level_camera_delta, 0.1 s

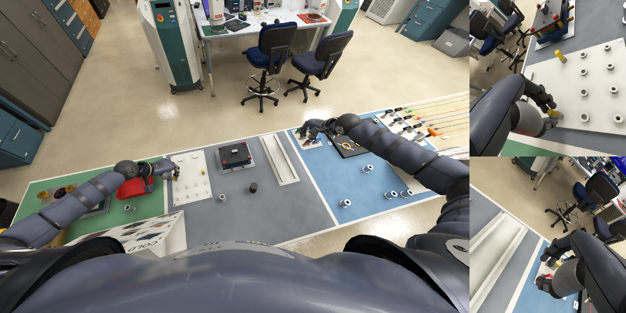R 334 584 459, 0 100 0, -25 0 97, 25, tips 15 27 125, 24 67 126, 6 66 125, -10 40 66, -22 39 60. L -293 687 305, 0 100 0, -71 0 -70, 9, tips 15 -35 124, 23 -59 125, 6 -59 125, -10 -40 66, -22 -39 60. Base. Head 0 59. Camera 736, 0 85 52, 100 0 0

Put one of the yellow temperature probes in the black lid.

R500500500500500500501t500500500m500500500r500500500l500500500 L500500500500500500496t500498500i500502500m500503499l500500500 B500500500
